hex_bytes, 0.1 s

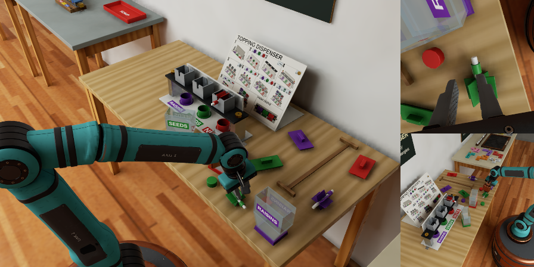R 108 913 786, 23 97 13, -85 26 -46, 26. Base. Camera 1000, -2 64 77, 100 4 0

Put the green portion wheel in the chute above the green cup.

7FC814830800800800C45800800800
